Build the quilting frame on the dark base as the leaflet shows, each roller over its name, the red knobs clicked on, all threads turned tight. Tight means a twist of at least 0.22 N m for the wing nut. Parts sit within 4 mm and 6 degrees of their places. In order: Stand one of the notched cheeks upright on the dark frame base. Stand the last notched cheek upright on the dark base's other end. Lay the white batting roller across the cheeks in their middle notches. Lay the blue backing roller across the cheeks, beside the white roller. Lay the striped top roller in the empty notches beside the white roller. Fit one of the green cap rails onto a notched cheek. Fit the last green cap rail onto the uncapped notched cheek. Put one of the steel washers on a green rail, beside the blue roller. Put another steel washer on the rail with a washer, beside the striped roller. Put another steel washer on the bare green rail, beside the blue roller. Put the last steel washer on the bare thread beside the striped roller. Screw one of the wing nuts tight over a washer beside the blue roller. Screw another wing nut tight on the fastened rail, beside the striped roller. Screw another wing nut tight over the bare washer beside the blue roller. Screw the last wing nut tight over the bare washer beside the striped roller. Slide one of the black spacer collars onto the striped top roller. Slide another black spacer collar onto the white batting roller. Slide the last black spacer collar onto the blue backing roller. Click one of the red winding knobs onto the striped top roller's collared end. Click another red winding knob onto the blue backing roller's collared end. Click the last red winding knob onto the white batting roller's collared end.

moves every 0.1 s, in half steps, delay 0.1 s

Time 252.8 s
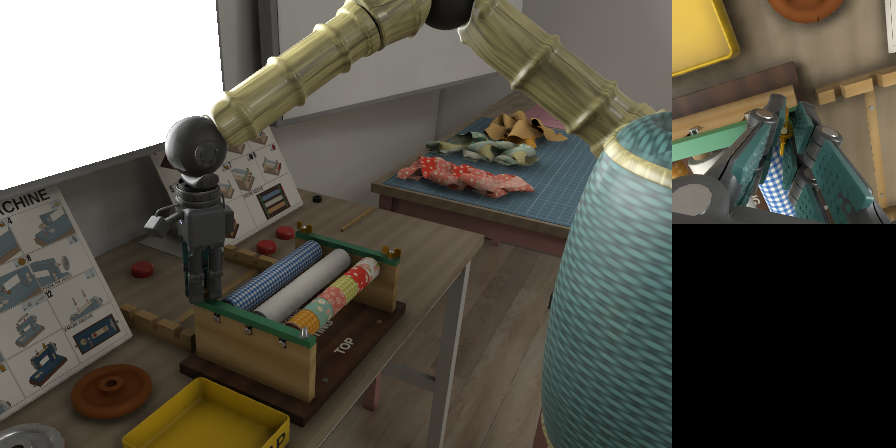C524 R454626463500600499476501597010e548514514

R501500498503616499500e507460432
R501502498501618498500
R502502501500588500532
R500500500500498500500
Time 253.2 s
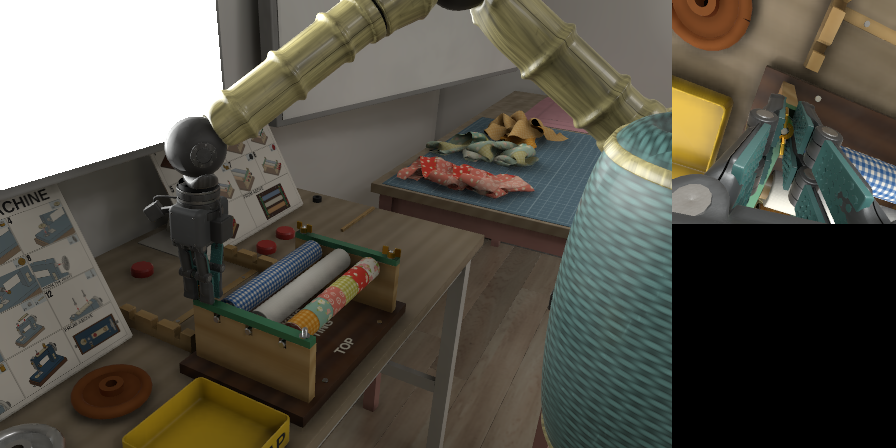C524 R454626462500600500553500585015e550506500

R500500500501416498500e492530553
R500500504501386498500
R499500502500384500500
R499498497499386502500e492546565
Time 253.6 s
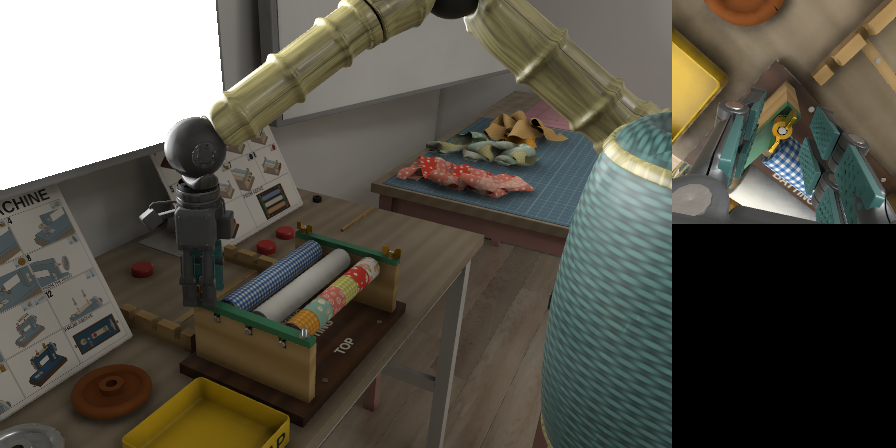C524 R454626463501600500482500598042e548513512

R500498500500388500500
R501500503500388500500e492546553
R499498497500390500500
R499500497500390500500e493546544
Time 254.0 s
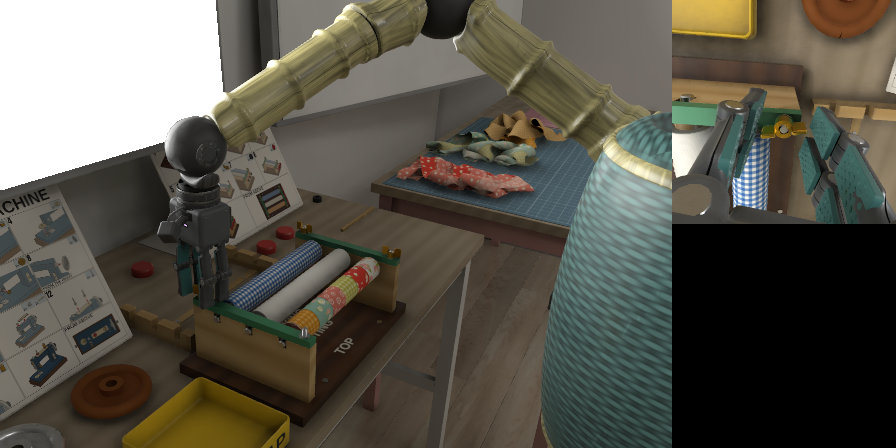C524 R454626463500600500414500551042e546523524

R500500500500392500500
R501500503500394500500e495544536
R501500498500394500500
R501500498500394500500e495542529
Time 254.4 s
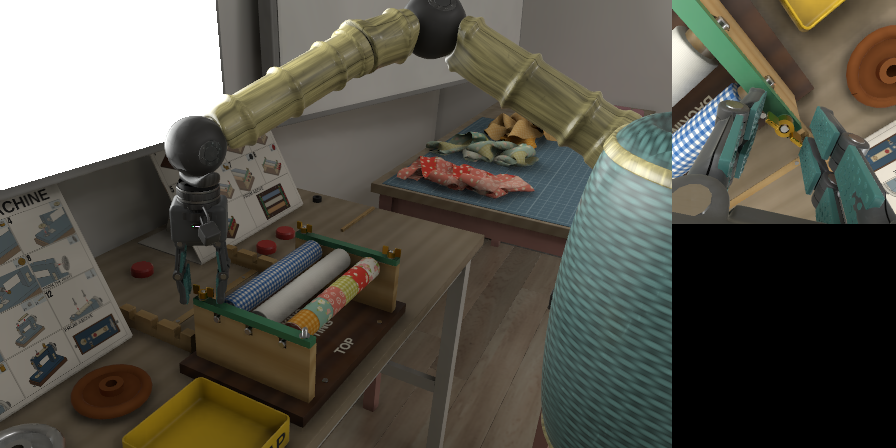C524 R454626463500600500404500471042e545532532

R500500500500394500500
R500500500500414500500e495534520
R500500500500456500500
hold
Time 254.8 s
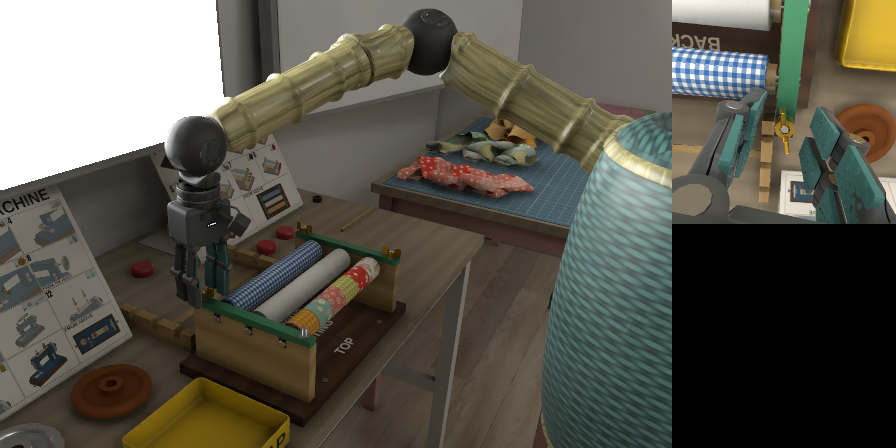C524 R454626463500600500437500422042e544539536

hold
hold
hold
R499500497500546500466
R501500498500590500500e505466480
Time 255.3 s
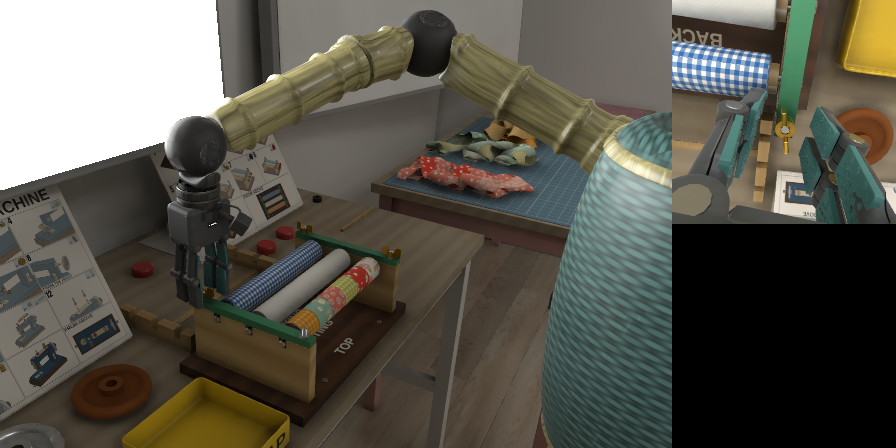C524 R454627463500600500427500432036e544537535

R501498498500604500500
R500500500500606500500e506462474
R500498500500606500500
R500500500500606500500e506458469
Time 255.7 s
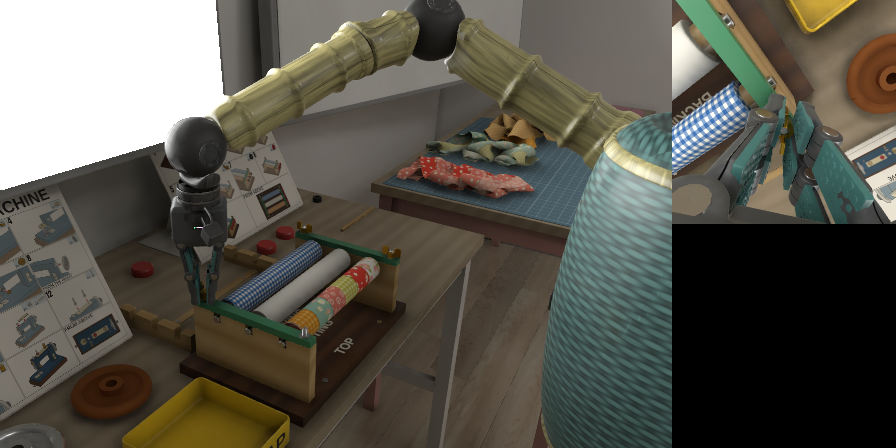C524 R454627463500600500400500506011e546529529

R501500498500608500497
R501500498500610500497e505456459
R501500498501612498497
R501500498501612498497e507458448
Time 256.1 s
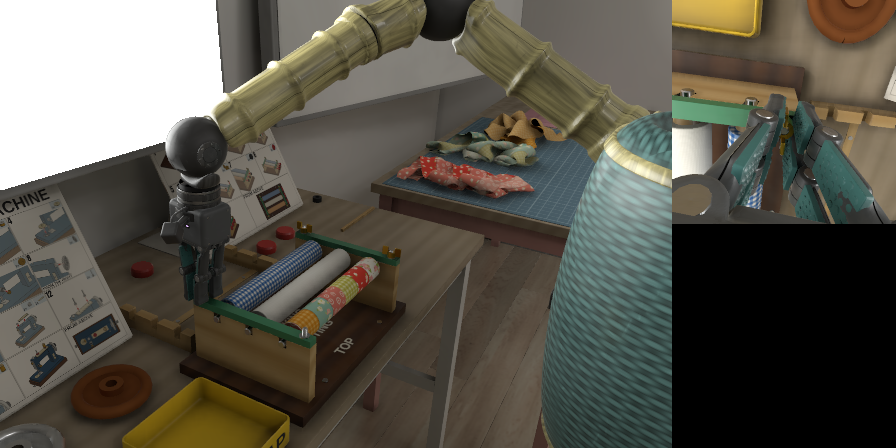C524 R454626463500600500437501578011e547519521

R501500498500612500497
R501500498500614500497e507456440
R501502498501616498497
R501502498501618498497e505462429
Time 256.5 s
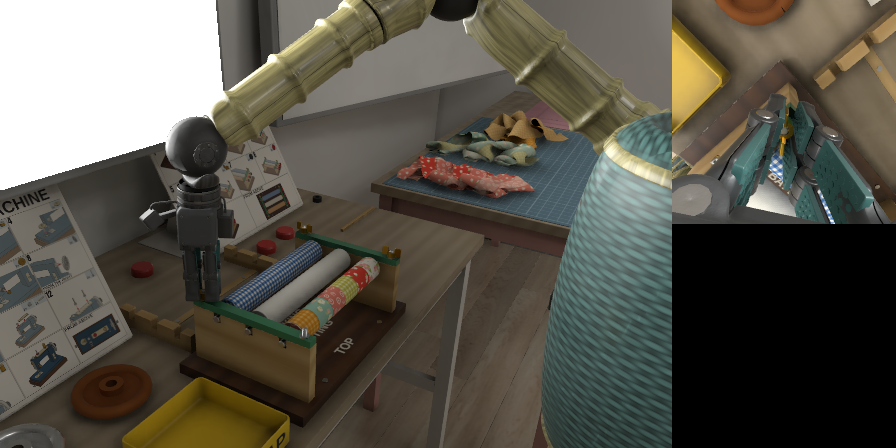C524 R454626463500600499520501598010e549509508

R500502500503588499532
R500502500501498498500
R500500500500416500500e494530554
R502500501500386500500
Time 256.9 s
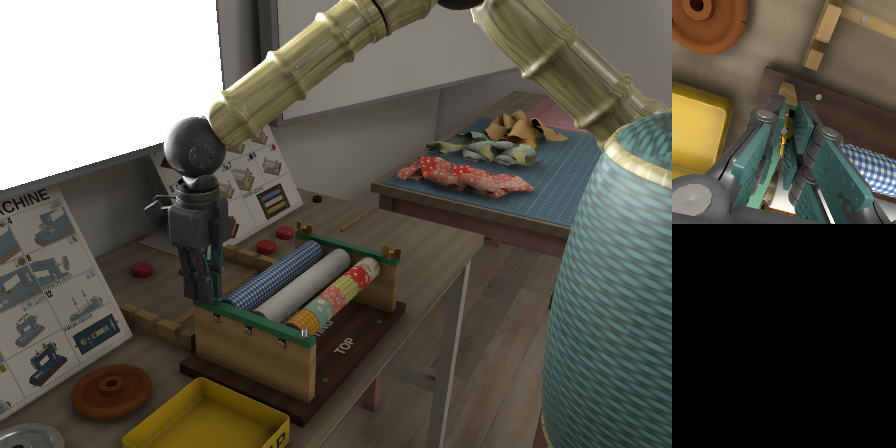C524 R454626462500600500527500596010e549509506

R500500500500380500500e491546571
R499500497500382500500
R500500500498386499500e491548562
R501498503498388499500
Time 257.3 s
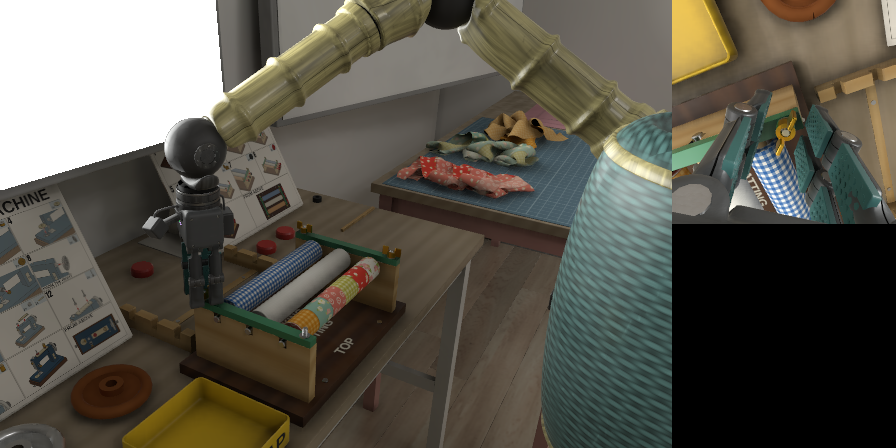C524 R454627462501600500443500582043e547518520

R499500502500388500500e494548550
R498500499499390502500
R500500500500394500500e494544538
R500498500500394500500
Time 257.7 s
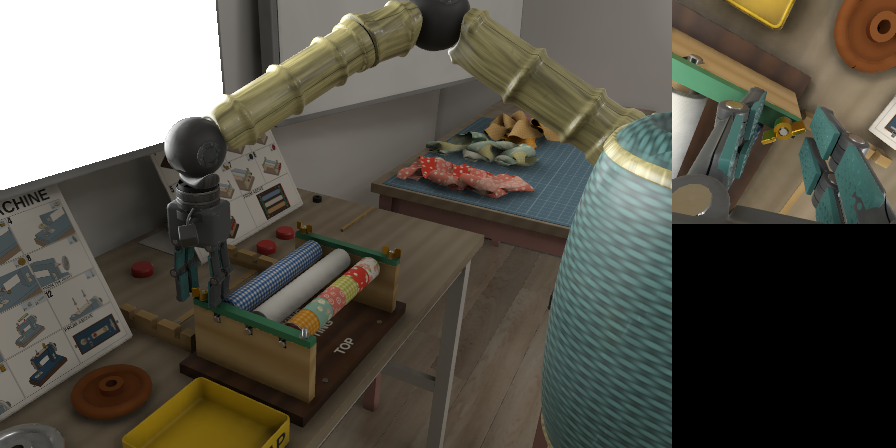C524 R454626463501600500401501512043e545528529

R501500498500394500500e495542529
R500500500500394500500
R499500502499394502500e496542527
R500500500499434502466
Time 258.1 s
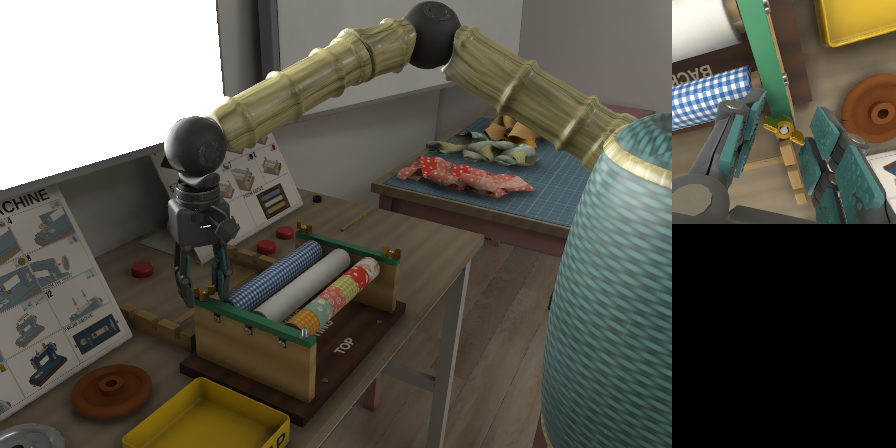C524 R454626463500600500423500436043e544537536

R501500498500520500500
R501500498501584498500e503468479
R501498498500606500500
R500498500500608500496e506460474
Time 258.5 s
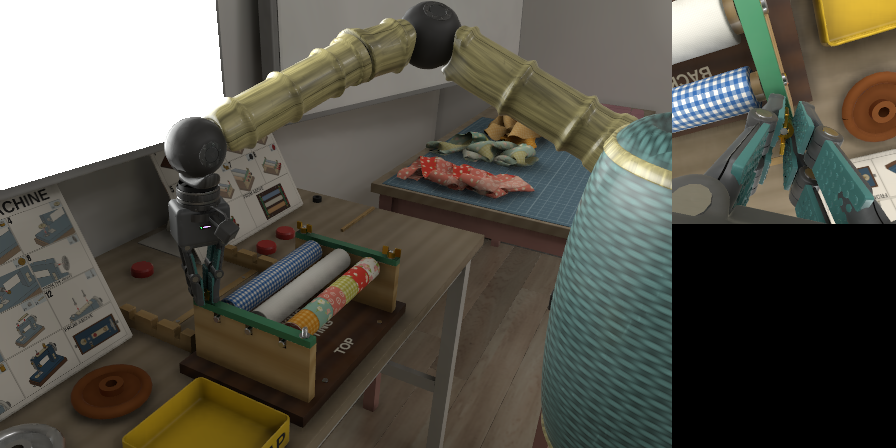C524 R454627463500600500404500474011e545533532

R500498500500606500500
R501500498500606500500e506458466
R501500498500610500500
R501500498501610498500e505458456
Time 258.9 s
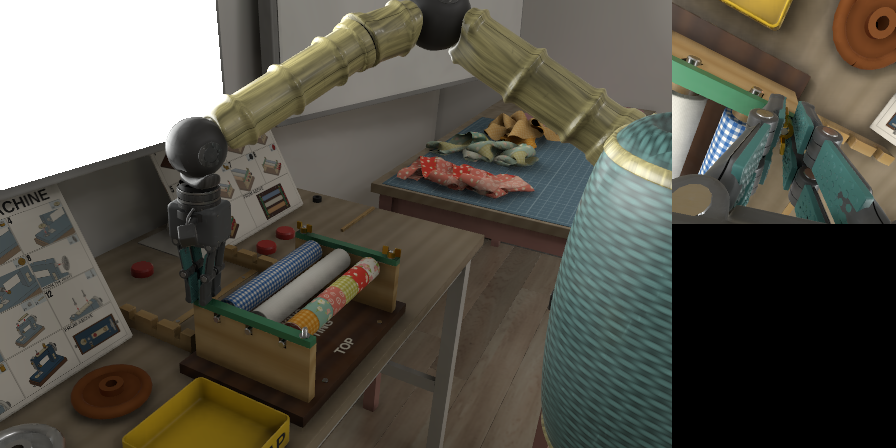C524 R454627463500600499415500553010e546523525

R501500498501612498500
R501500498501610498500e506458450
R501500498501612498500
R501500498501616498500e507456437
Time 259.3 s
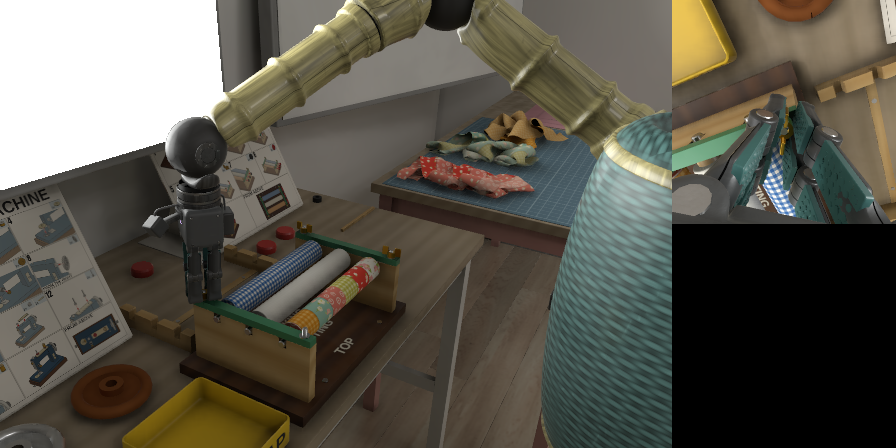C524 R454627463500600499484501599010e548514514

R501502498501618498500
R501502498501616498532e506462430
R501502498501554498500
R500500500501458498500
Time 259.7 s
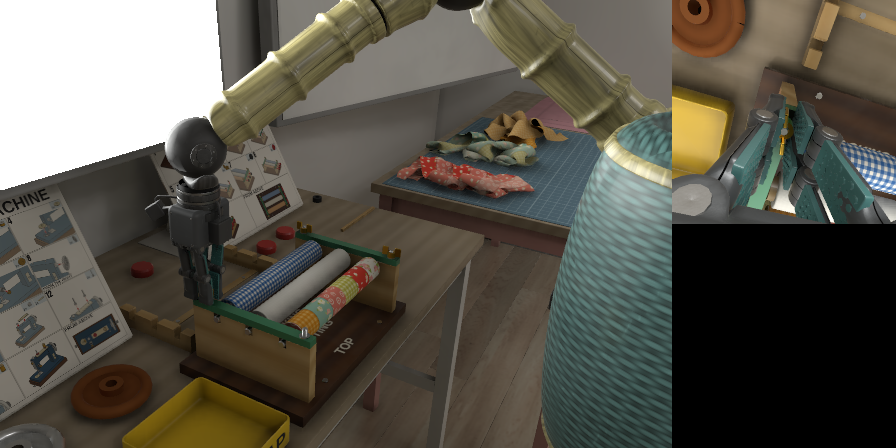C524 R454627462500600499552500585024e549507502

R500498504500400500500e494534561
R501500503499384502500
R500500500500384500500e492544565
R499498497502386501500
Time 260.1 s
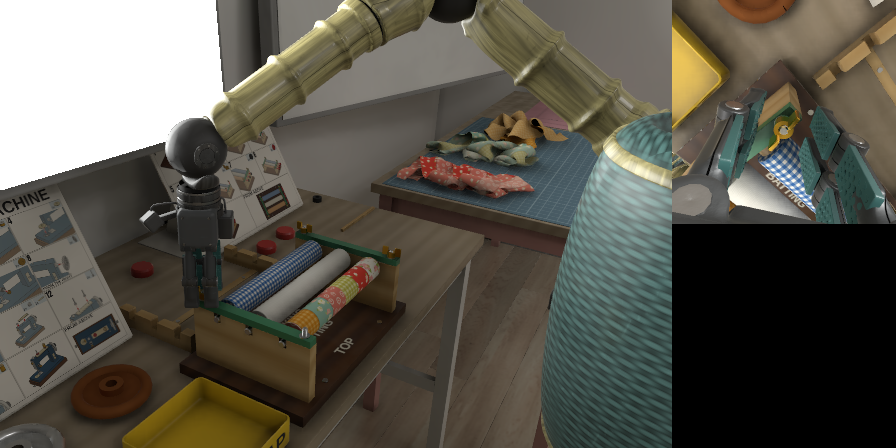C524 R454627462501600500473500596042e547515516

R498500499500388500500e492548553
R500500500500390500500
R499500502500390500500e494546545
R500498500500392500500
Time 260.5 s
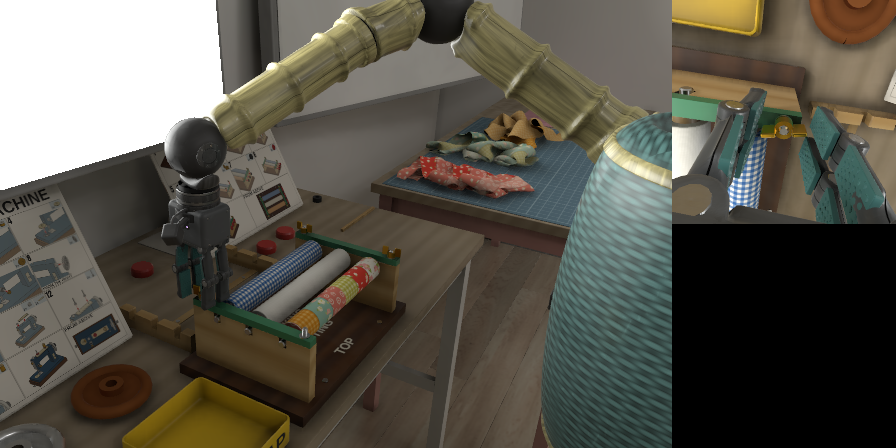C524 R454627463500600500410500543042e546525526

R500500500500394500500e495544536
R501500498500394500500
R500500500500394500500e495542529
R500500500500394500500
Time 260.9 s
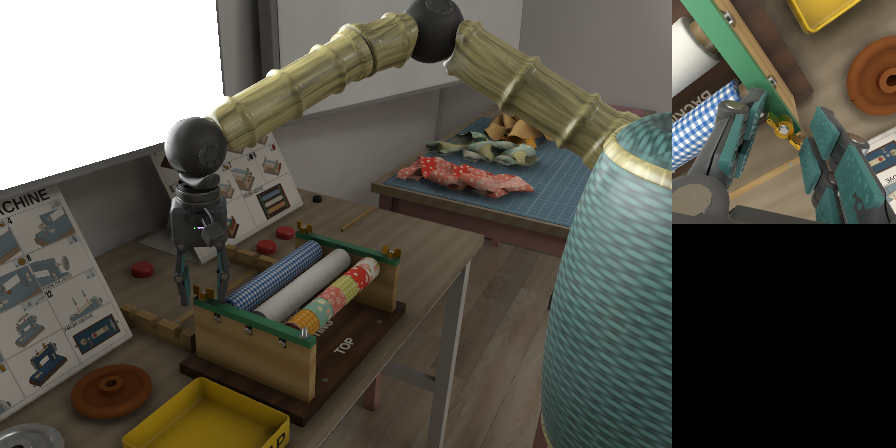C524 R454627463500600500407500463042e545534534

R500500500500400500466e496538523
R501500498500466500500
R501500498500552500500
R501498498500596500500e505466480
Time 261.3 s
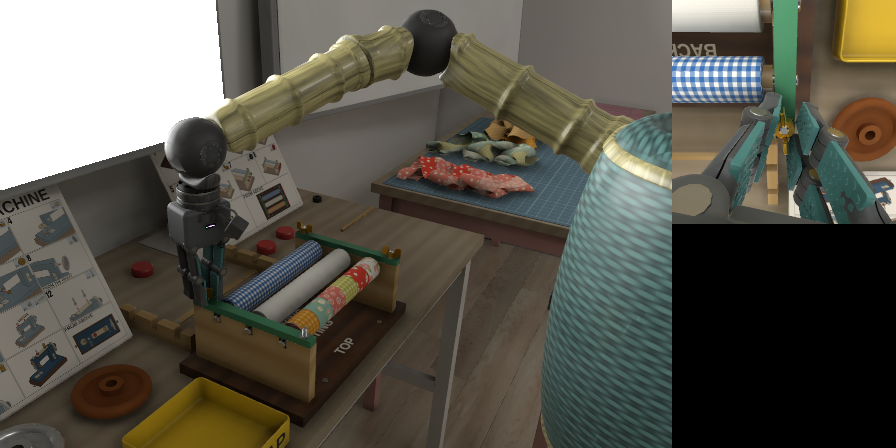C524 R454627463500600500417500444011e544536535

R501498498500608500500
R500498500500608500500e504460473
R500498500500606500497
R500498500500608500497e506458466
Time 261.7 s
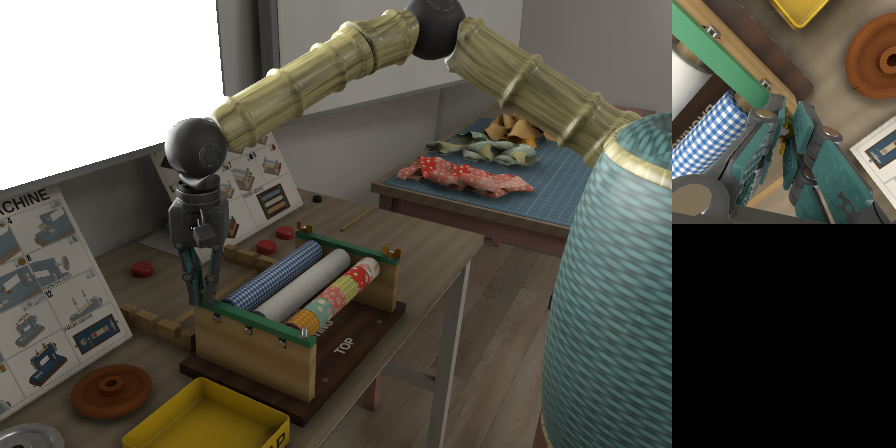C524 R454627463500600500402500522011e546528529

R500500500500610500497
R501500498500610500497e506456457
R501500498500612500497
R501500498501612498497e506456446
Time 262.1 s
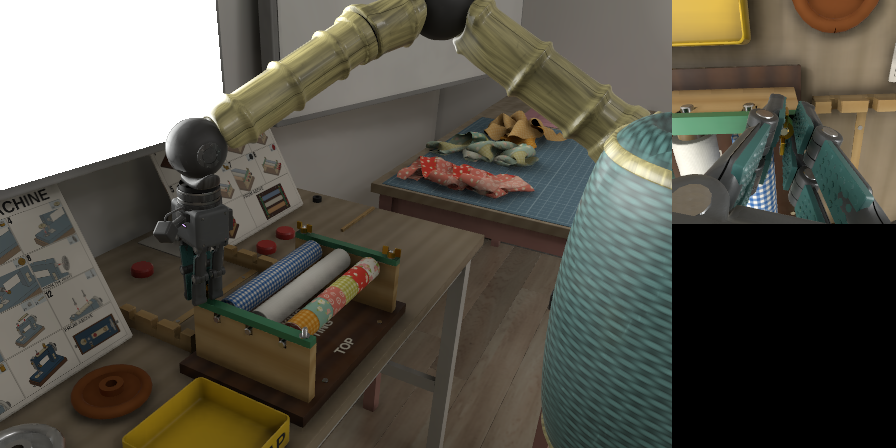C524 R454627463500600499451501587010e547518520

R501500498501614498497
R501502498500612500500e506460441
R501502498500586500500
R500502500500554500497
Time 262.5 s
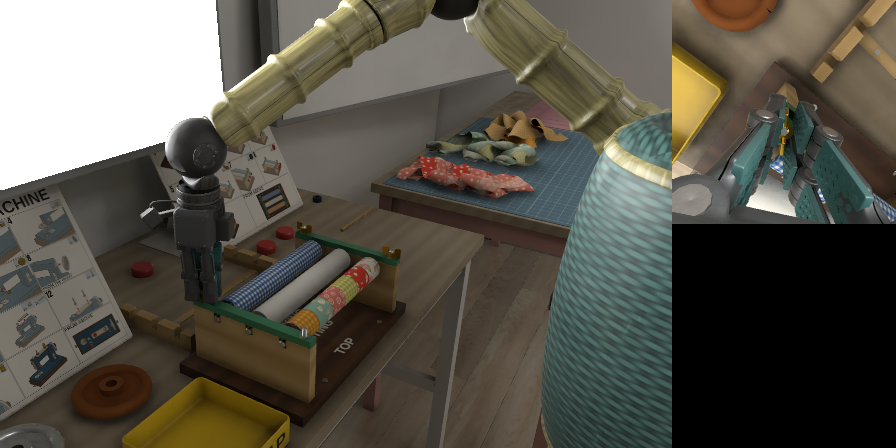C524 R454627463500600500527500596010e549510508

R500502500501540498497
R500502500501538498497
R501502498500538500497e502490480
R501502498500536500500
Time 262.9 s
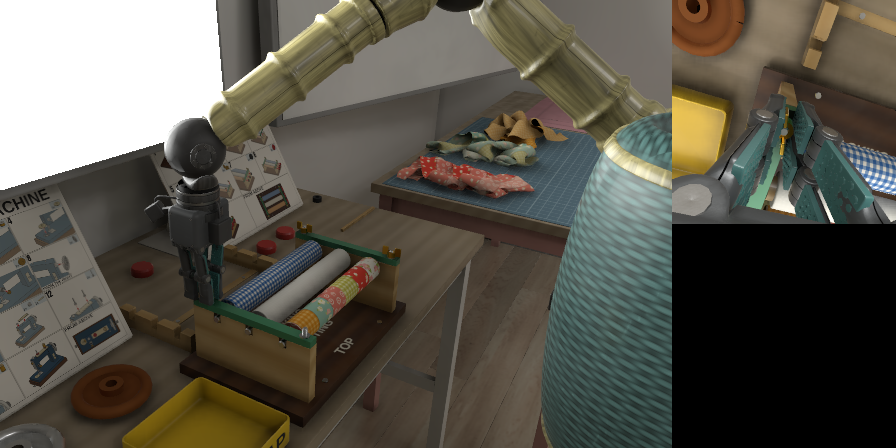C524 R454627463500600500555500584010e549507502

R501502498500522500500
hold
hold
R500500500500500500500
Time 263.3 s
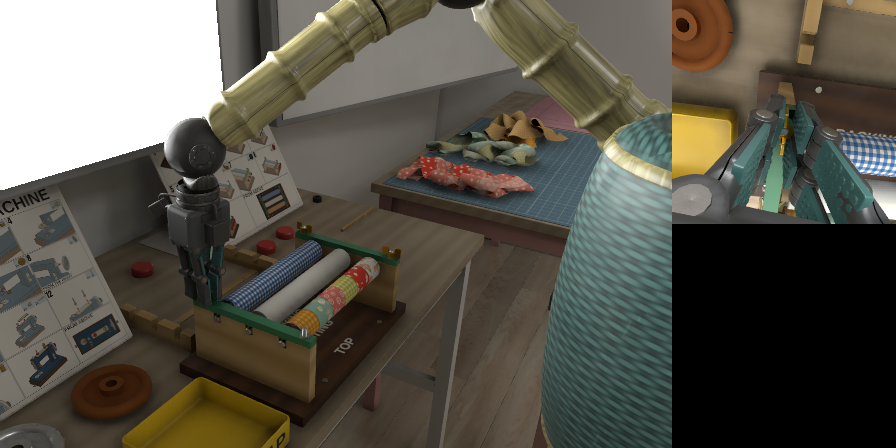C524 R454627463500600500563500578010e549506500

hold
hold
hold
R500500500500450500532
R501502498500400500500
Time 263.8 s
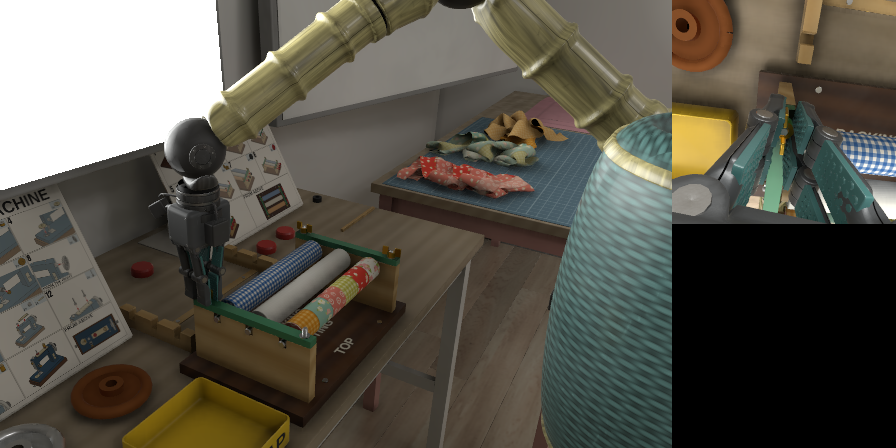C524 R454627463500600500559499581010e549507503

R500500500497382501500e492542574
R500500500499382502500e491548576
R500500500500384500500
R500500500500388500500e492546553
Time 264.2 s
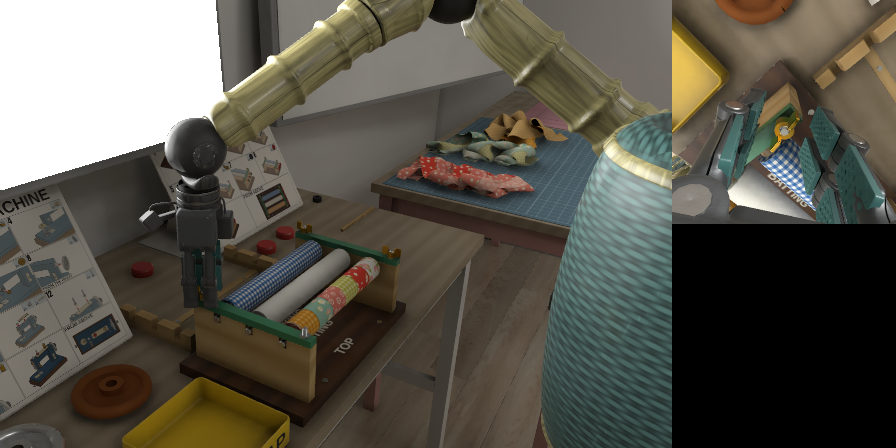C524 R454627463500600500475500597043e547517517

R500500500500388500500
R500500500500388500500e493548547
R500498500500392500500
R500500500500392500500e494544538
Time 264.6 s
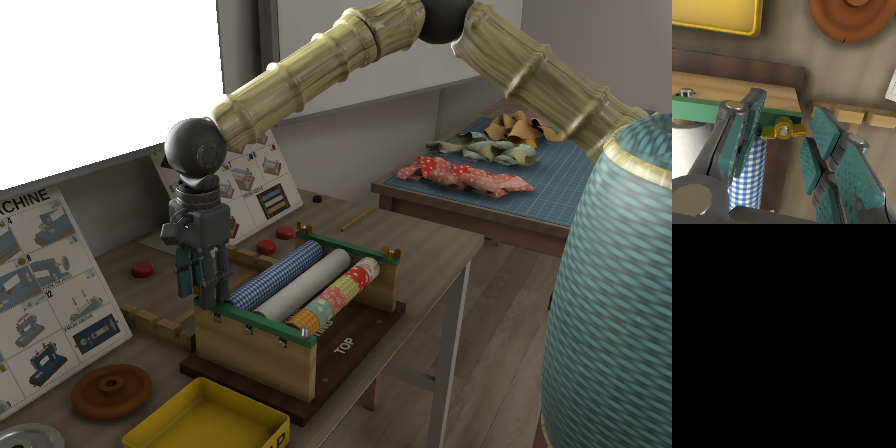C524 R454627462501600500411500545043e546527528

R500500500500394500500
R500502500500394500500e494544531
R500500500500394500500
R500500500500394500500e495540525
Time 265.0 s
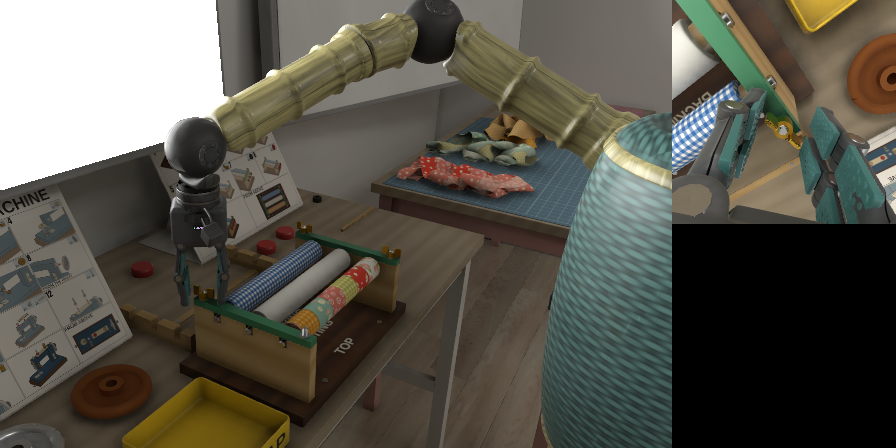C524 R454627463501600500406501465043e544536534

R499498497499414502466
R500500500500472500500
R500500500500526500500
R501500498500548500500e502486492
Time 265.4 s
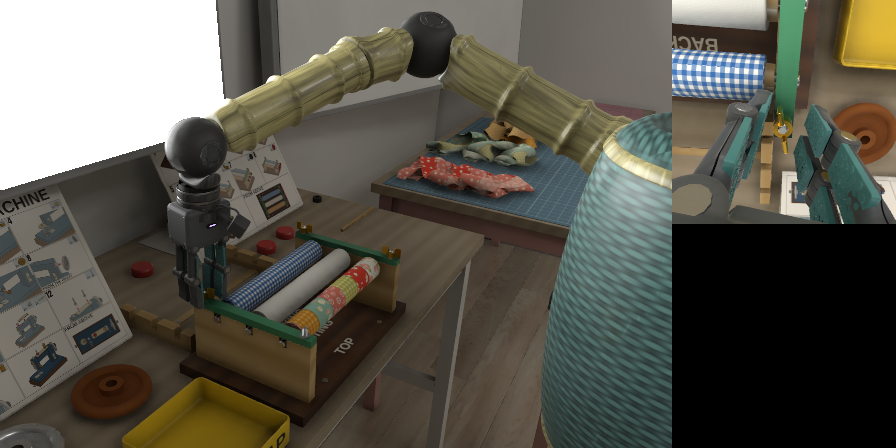C524 R454627463500600500428500431012e544538536

R501498498500552500496
R500498500500552500500
R501498498500552500500e502484489
R501498498500552500500
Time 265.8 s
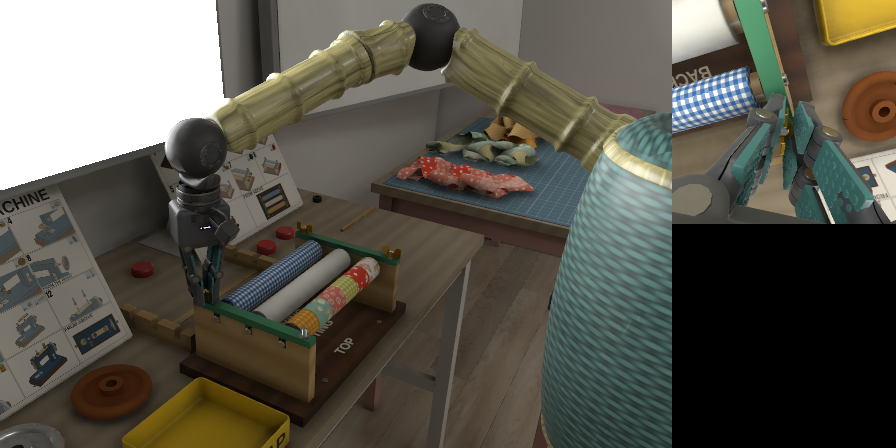C524 R454627463500600500407500463011e545535534

R501498498500548500500
R501498498500534500500
R499498497500522500500
R500498500500518500500
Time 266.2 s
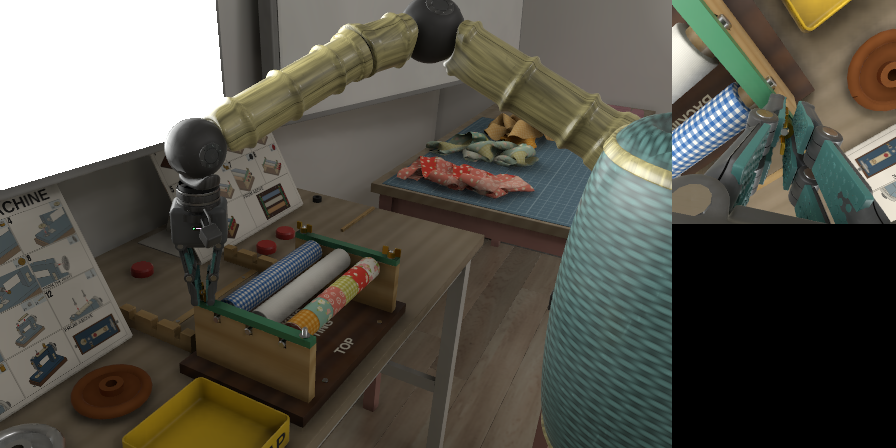C524 R454627463501600500400501491010e545532532

R500498500499520502500
R500498500499520502500e502498501
R500500500500494500500
R500500500501486498504
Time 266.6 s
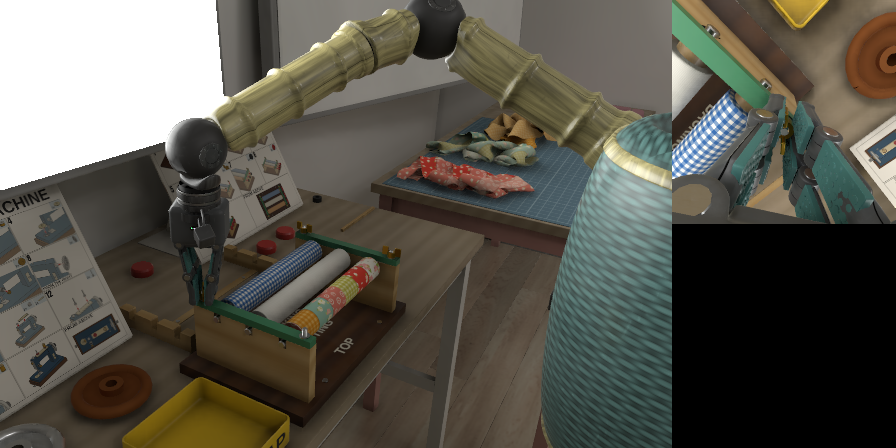C524 R454627463500600500400500503011e545531531

hold
hold
hold
R500500500500500500520
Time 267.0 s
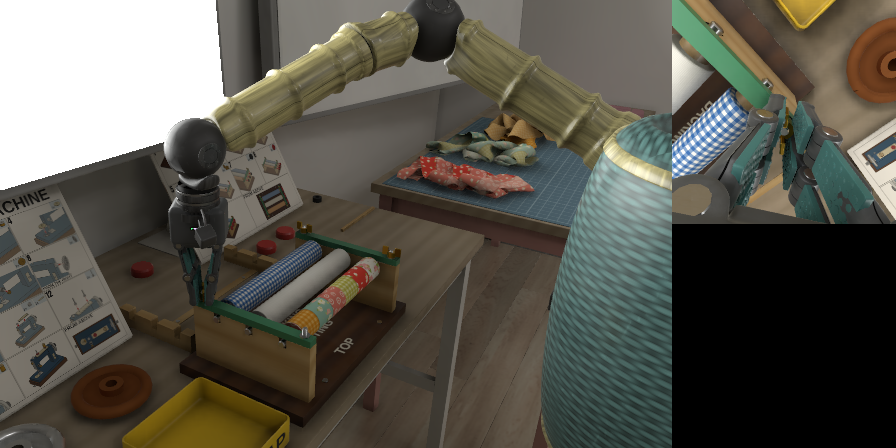C524 R454627463501600501400501498010e545531531

hold
hold
R501498498
R501490498
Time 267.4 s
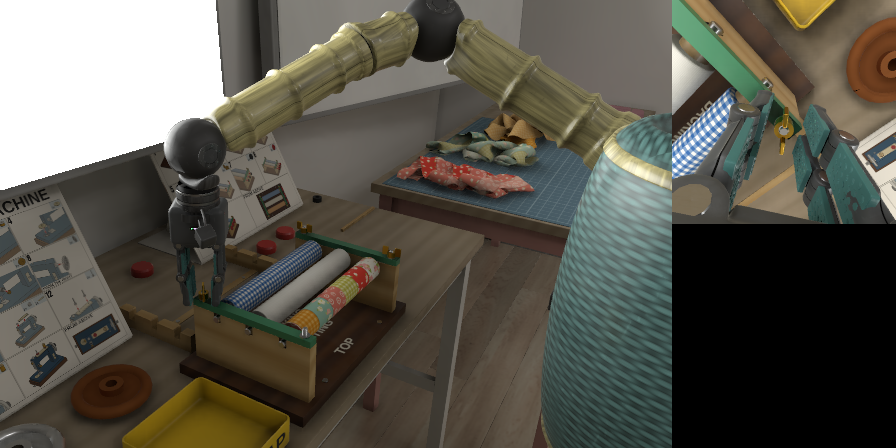C524 R454627463501600500400501498030e545531531

R500474500
R503460506500504500500
R507452516500514500500
R517454531500526500500
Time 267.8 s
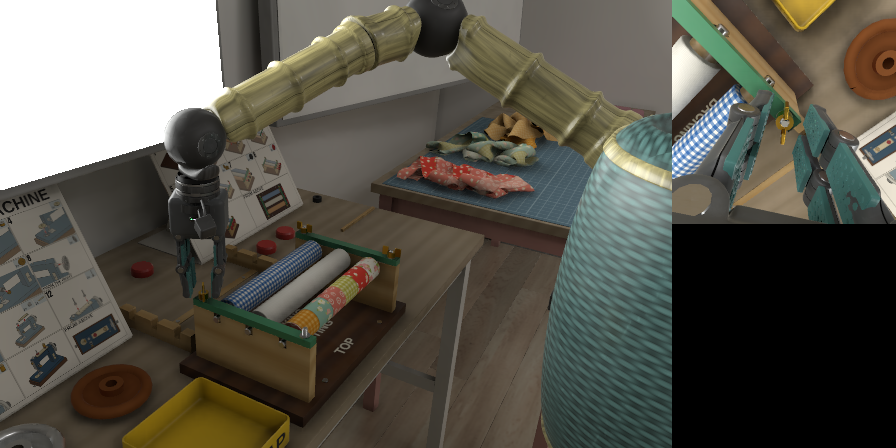C524 R455621463501600501400501500030e548527531

R529468549500542500500
R537478563500552500500e551460536
R541480565500556500500e554462538
R542480566498556499500e553464536
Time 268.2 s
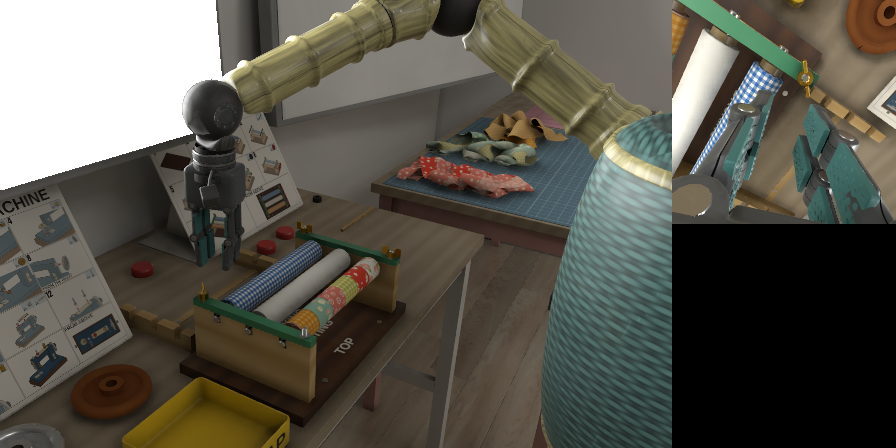C524 R461614475500600500406500533030e558518538

R542480566498554496500e553468533
R542480566496554491500e550476534
R542480566492552486500
R541482565488550481505
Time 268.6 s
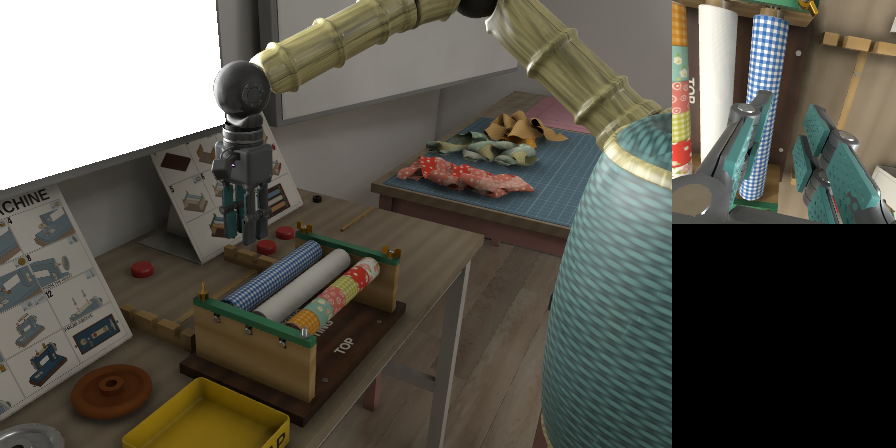C524 R471610490504600497428505569030e570512546

R541482565487550479500
R539486564485548478500e538510546
R540490563485548478500e539514548
R539496564485548478500e538516546
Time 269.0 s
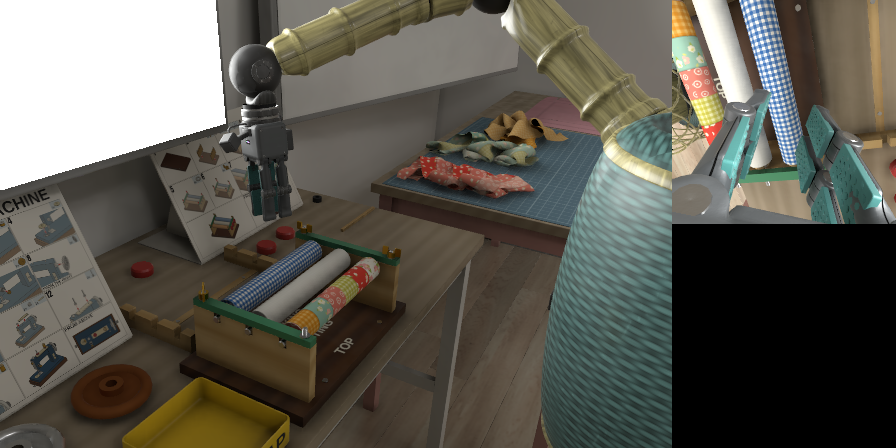C524 R480606504515597482461522589035e579513556

R534500564485548478500e538516543
R532504565485548478504e538520543
R532510565485548478500e539520544
R532514565485548478500e539522544
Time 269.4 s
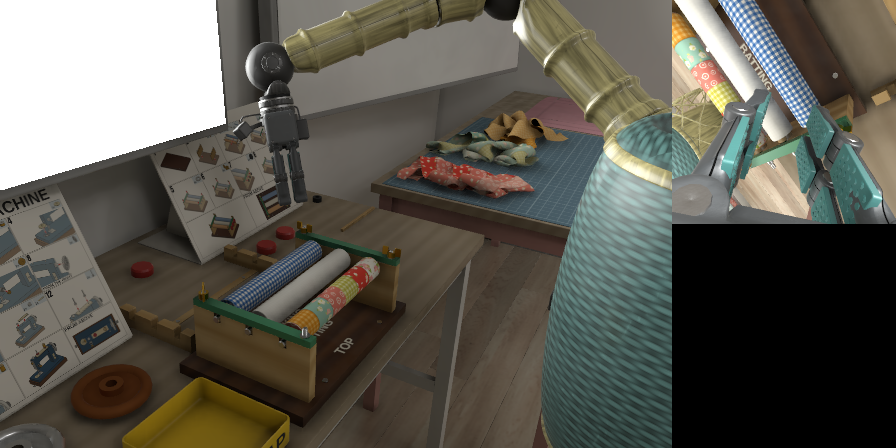C524 R488606519521591464501536593040e588517566

R529518566487548479500e540524542
R525524563487548479506
R525528561484550479500
R524528554484550479500
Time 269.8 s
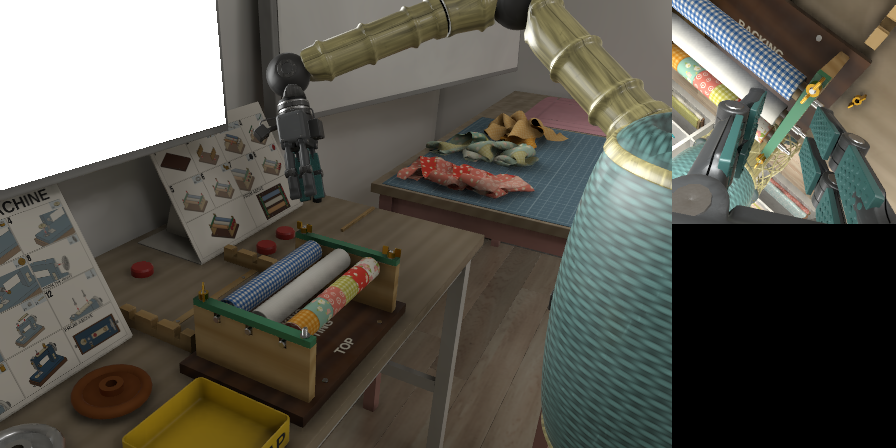C524 R494611533519583447541542581045e597523575

R526530547485548478500
R522532538487548479500
R521536531486548480500e542526531
R522536522486548480500e545526531
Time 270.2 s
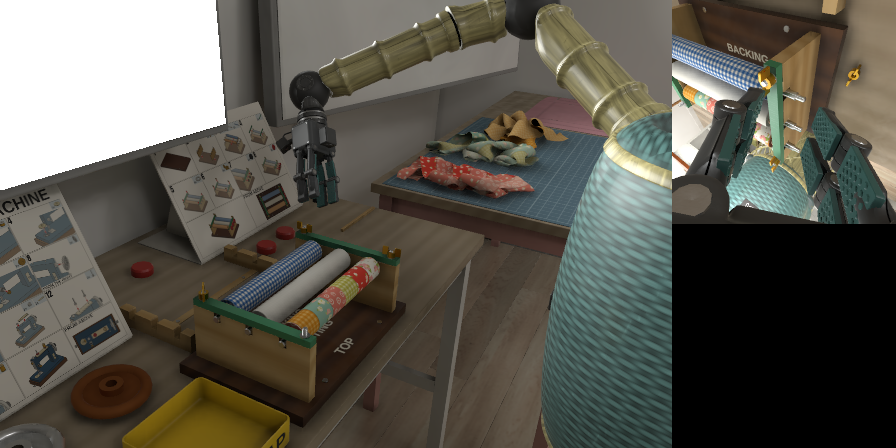C524 R499617542510575434571541558045e603526580

R521540515484548479500
R519540507484548479500
R519542499487550479500
R519542495487550479500
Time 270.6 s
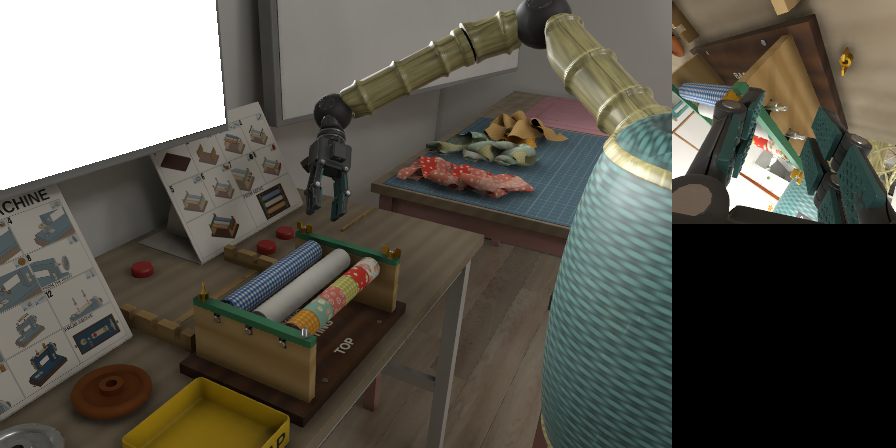C524 R504627546493565424593531518045e614532587

R519544491486548480500
R519546491486548480500
R520546489484550479500
R519544488486548480500e538516515
